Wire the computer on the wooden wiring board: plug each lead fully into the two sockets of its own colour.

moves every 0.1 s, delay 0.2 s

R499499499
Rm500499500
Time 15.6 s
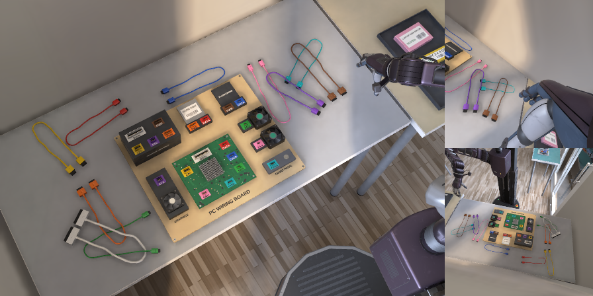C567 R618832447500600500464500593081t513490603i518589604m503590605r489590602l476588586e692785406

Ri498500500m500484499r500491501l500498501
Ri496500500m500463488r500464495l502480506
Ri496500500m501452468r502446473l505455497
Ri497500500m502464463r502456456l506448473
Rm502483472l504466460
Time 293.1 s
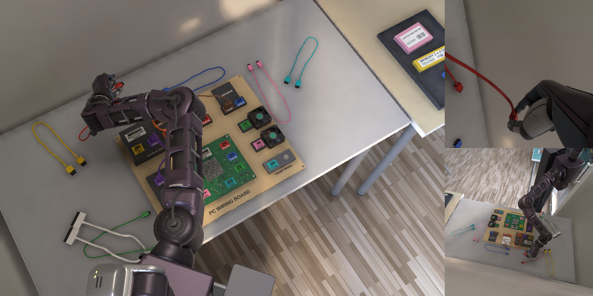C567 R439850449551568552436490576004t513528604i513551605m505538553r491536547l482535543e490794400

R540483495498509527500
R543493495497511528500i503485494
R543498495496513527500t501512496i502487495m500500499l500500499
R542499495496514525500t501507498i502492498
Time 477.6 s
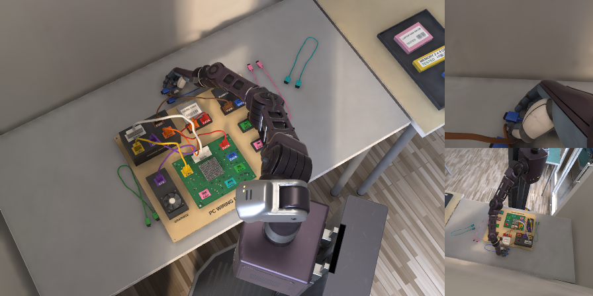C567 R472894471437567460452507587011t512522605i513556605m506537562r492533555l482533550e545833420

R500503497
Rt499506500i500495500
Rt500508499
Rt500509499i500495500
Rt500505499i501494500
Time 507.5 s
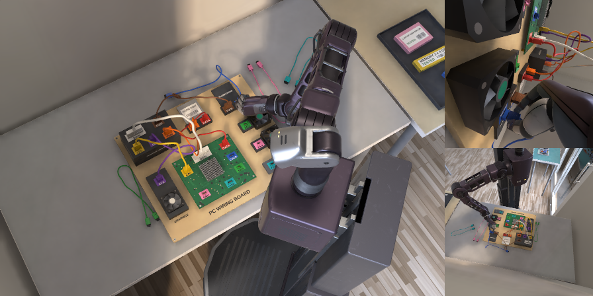C567 R532886458456552573414499449006t513527605i513552605m506538554r492536548l481534544e589800456

R499490500493500495500t500493500i500506500m500500502r500500502l500500502
R499487501491500493500t500496500i500503500m500499506r500500503l500500503
R500488501492500494500m500499506r500499504l500499502
R504493503495500496500m500499506l500500502
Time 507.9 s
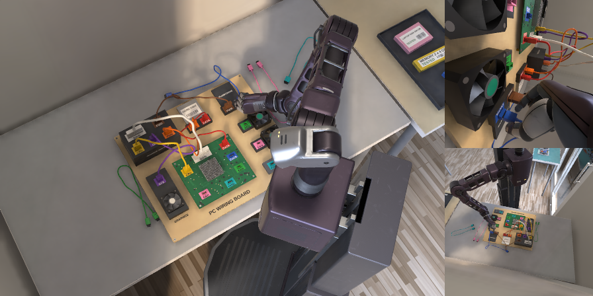C567 R532884458458558570414500449014t513521605i513558605m506538555r492536549l481534545e589796457

R508497505m500499503r500498504l501498503
R507499504499499500500m500500502l501499503
Rr500499503l501499503
R499500499500500500500
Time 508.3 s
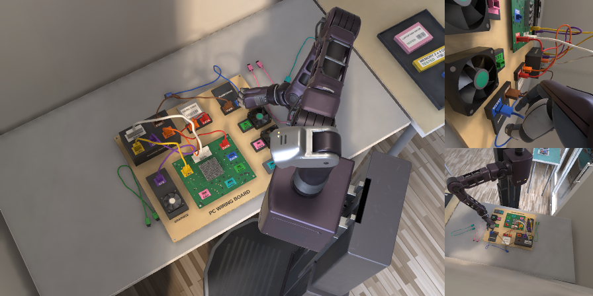C567 R534881459461564566414501449014t513520605i513558605m506536561r492534553l482533548e589789457

hold
hold
Rt500506500i500495500
hold
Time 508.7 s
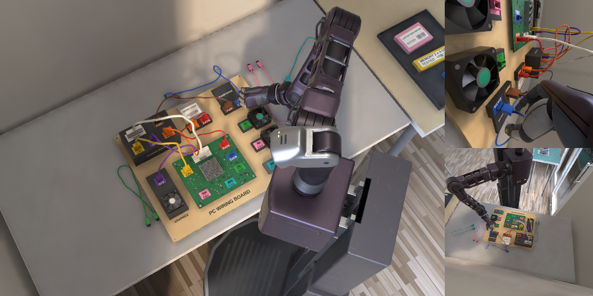C567 R534881459461565565414500448014t513520605i513558605m506536562r492534555l482533550e589789457

Rt500506500i500495500
Rt500505499i500495499
Rt501516494i502484494m500500499r500500498l500500498
Rt500507498i501493498m499500500r500500499l500500499
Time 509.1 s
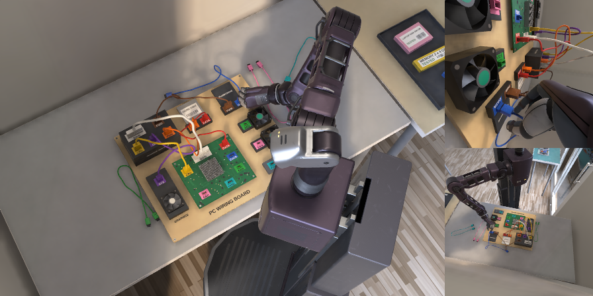C567 R534881459461565565414500448006t513526605i513554606m506536562r492534555l482533550e589789457

Rt501513495i502487495m500500498r500500498l500501498
R499501501t502517492i503483492m500500497r500500498l501500498
R499502501t499493502i499507502m500500501r500500501l500500501
R499503501i499507503
